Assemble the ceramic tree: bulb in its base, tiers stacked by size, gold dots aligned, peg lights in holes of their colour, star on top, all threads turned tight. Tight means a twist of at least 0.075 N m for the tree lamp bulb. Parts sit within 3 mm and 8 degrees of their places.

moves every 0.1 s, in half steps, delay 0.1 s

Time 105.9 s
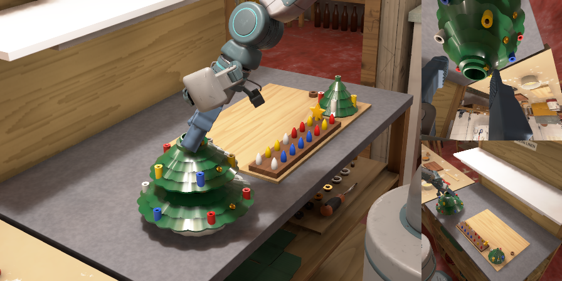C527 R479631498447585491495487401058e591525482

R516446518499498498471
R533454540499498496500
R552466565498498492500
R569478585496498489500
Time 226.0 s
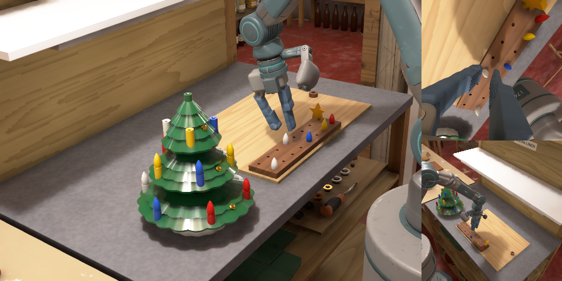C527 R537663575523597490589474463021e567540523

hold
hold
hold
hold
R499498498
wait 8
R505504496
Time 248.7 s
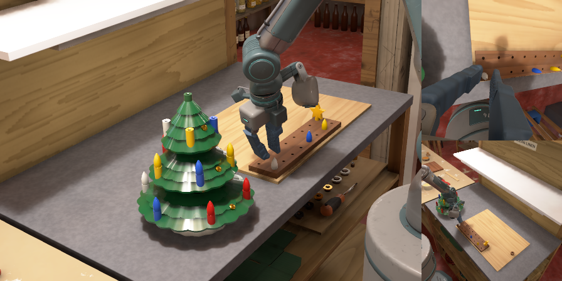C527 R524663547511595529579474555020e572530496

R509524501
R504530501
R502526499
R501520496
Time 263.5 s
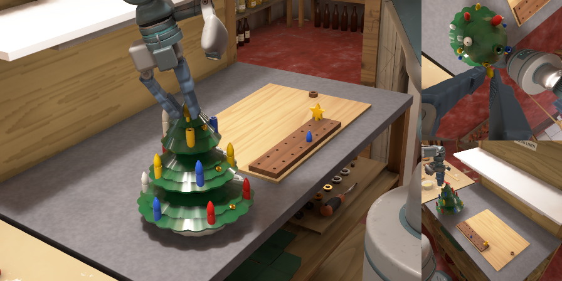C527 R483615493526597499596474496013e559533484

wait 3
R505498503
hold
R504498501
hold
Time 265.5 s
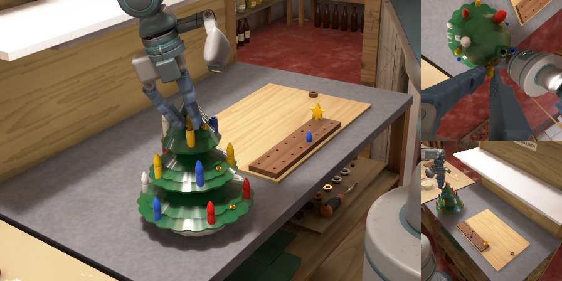C527 R484621493526597499597474496013e559533484

hold
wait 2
R503496501500500500510
R503496501500500500507
hold
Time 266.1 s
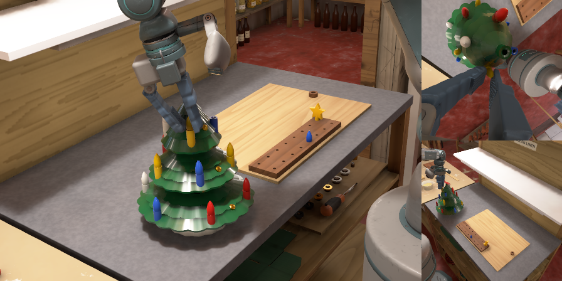C527 R484621493526597499596474496013e558533484

R504498499
R504492499
R506482498
R506466500
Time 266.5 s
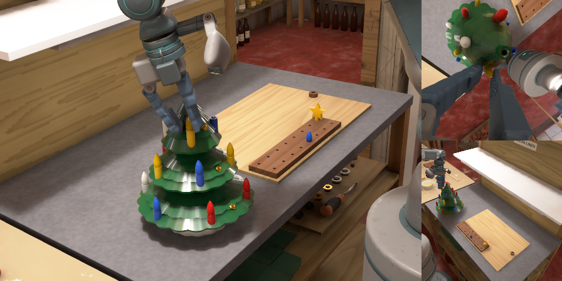C527 R484621493526597499596474496020e559533484

R506446500500502500500
R513436508501506502500
R528436523501512504500
R546452540502520506500
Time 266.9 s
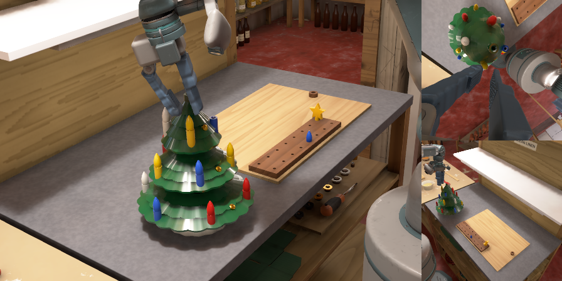C527 R485611493525597498597475494020e562532484

R557474554502528506500
R565504566503532503500
R568534575503534501500
R569552579500536500500
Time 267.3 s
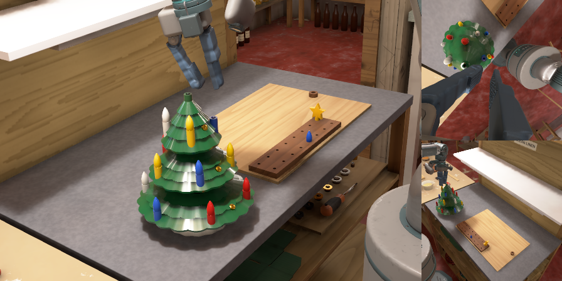C527 R498607507521598495594479472020e576527486

R569560581499536498500
R569564579499538498500
R566564578499538498500
R567564580502538499500
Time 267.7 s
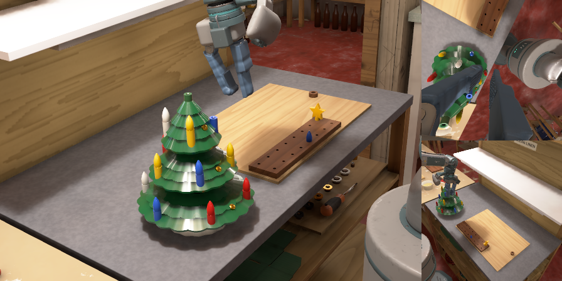C527 R512621524519597487582477447020e580527491

R567564580502538499500
R566564578501540497500
R566566578499540498500
R564566578499540498500
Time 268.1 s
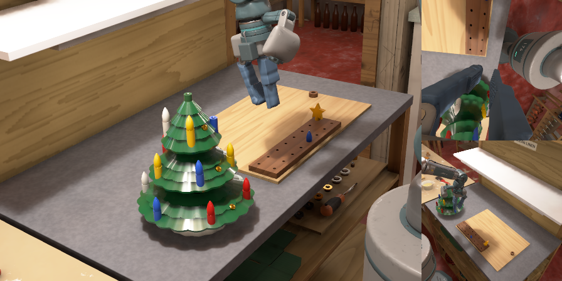C527 R526635542515597481562476425020e580528499

R565566580501540497500
R565566580502540499500
R564566578502538499500
R558562572502536499500
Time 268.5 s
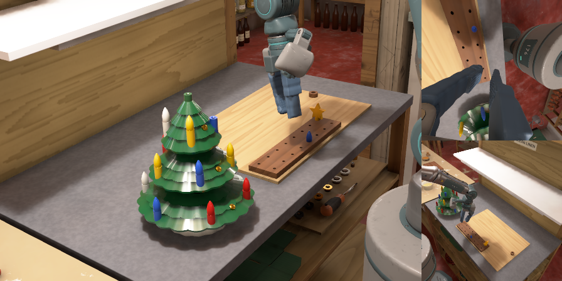C527 R540650560509597476536475410020e579532513

R549556562500532500500
R540544548502526499500
R528532535501518497500
R515520521502510499500
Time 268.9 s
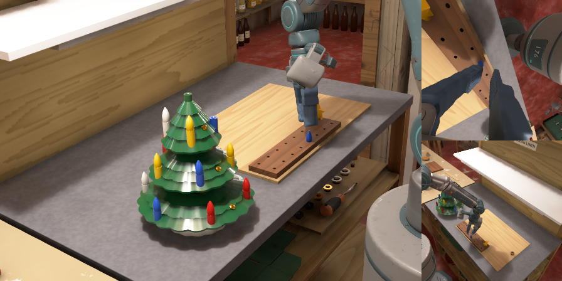C527 R550660571504596474517474405020e579536522

R507510508
hold
hold
hold
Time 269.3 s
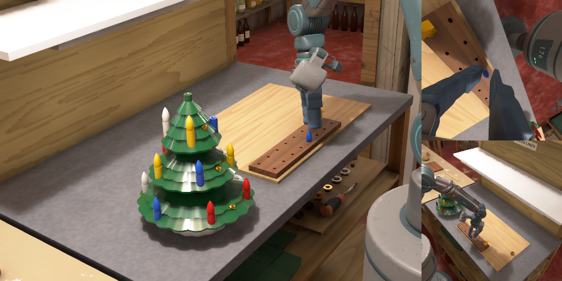C527 R552663574503597474512474404020e580538525

hold
hold
R499498496
hold
R499498496
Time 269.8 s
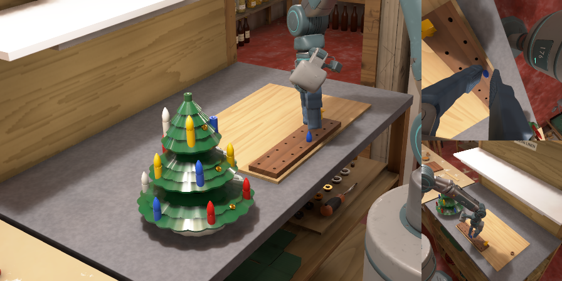C527 R552663574503597474512474404020e579538525

hold
R499498498
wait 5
R500504494
R501514491
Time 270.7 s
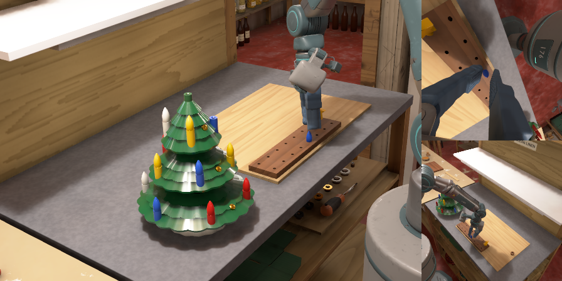C527 R552664574503597474512474404020e579538525

R501524489
R500528492
R499526496
R500520500
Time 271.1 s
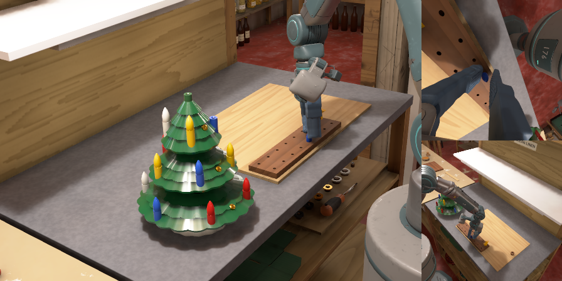C527 R552669573503597474512474404020e578539527

R500512500
R500502500500500500490
hold
hold
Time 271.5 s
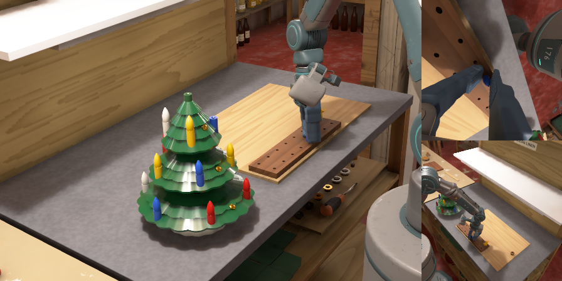C527 R552672573503597474512474404013e577541529

hold
hold
R501488497500500500497
R501478497500500500497
R496472495500500500497
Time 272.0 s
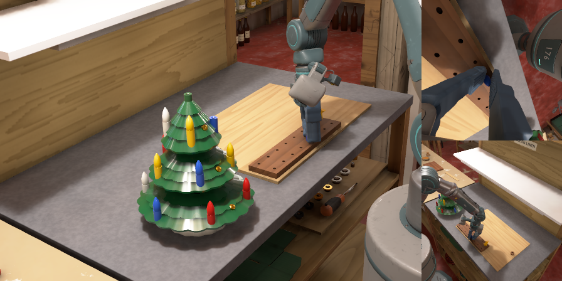C527 R552671573503597474512474404013e577540529

R491470490500500500505
R480460477
R470448463
R459434448
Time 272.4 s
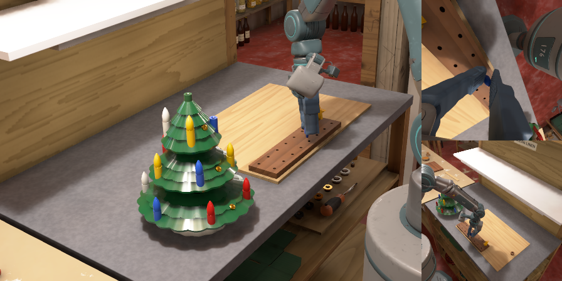C527 R548663570503597474512474404013e579536521

R449426438500500500500
R444422434
R443420432
R441422431
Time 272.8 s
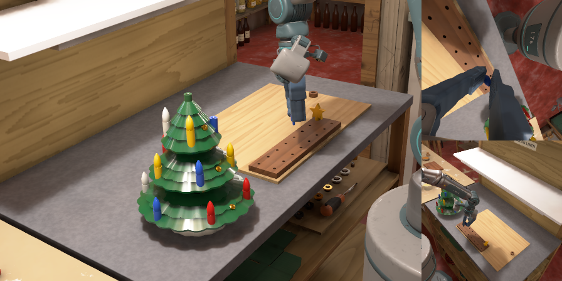C527 R537647557504597475512475404013e580530506

R440424429
R437428427
R437428427
R436430428
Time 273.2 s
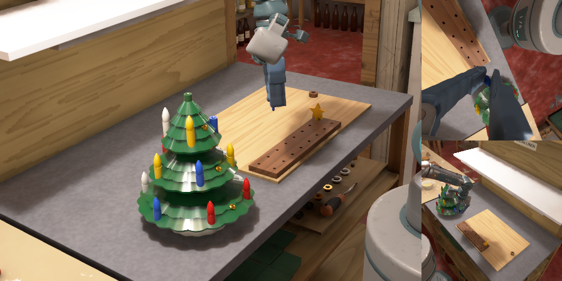C527 R525633543504597475513475404013e582528498

R435432426
R434438424
R434442422
R434450424
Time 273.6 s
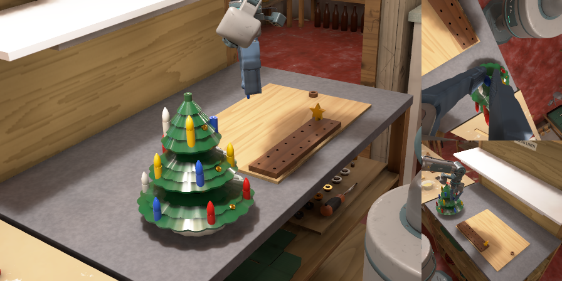C527 R509617525504597475513475404013e582527490

R437460427
R445482438499502503500
R457502451
R470516465
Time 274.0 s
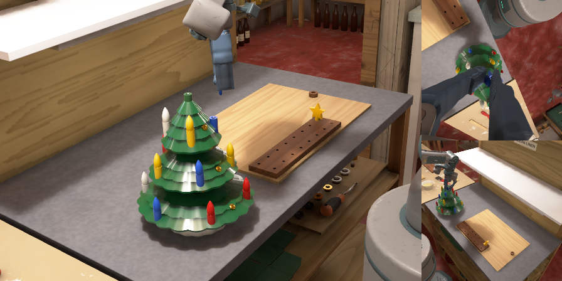C527 R496611510504597475512475404013e578527489

R482522476498500501500
R492516488
R499506496
hold
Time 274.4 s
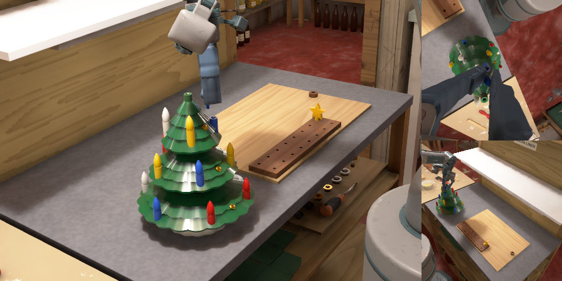C527 R492615506504597474512474404013e576528489

hold
hold
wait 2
R507498502
hold
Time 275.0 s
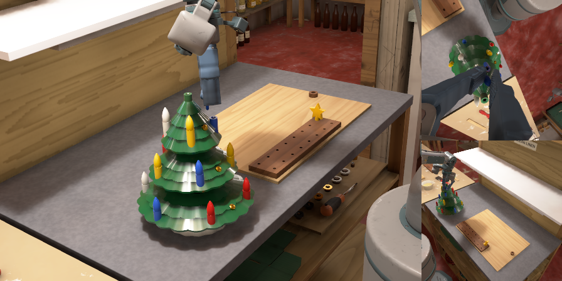C527 R492615506503597474512474404013e576528489

R504496501
hold
hold
hold
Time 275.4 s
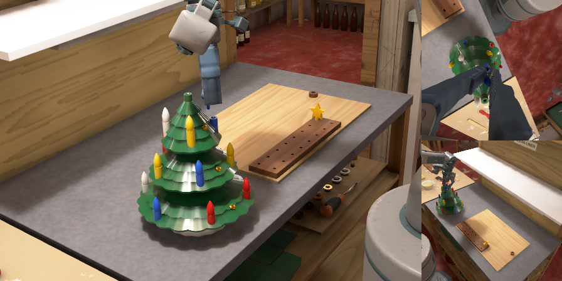C527 R492615506503597474512474404013e576528489

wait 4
R511504495
R518510490
R514516491
R509520495
